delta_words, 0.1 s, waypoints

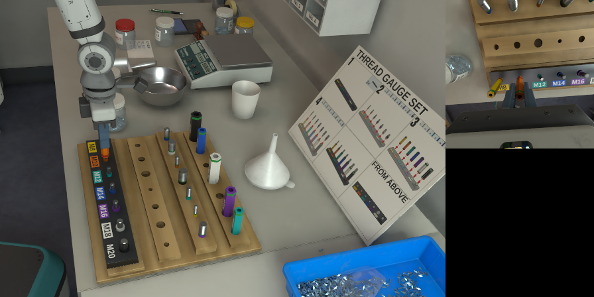R -203 688 838, 0 100 0, 32 0 -95, 15. Base. Camera 782, 7 63 77, 99 -10 0

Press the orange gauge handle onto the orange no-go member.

R down 9 close 15 B499500500
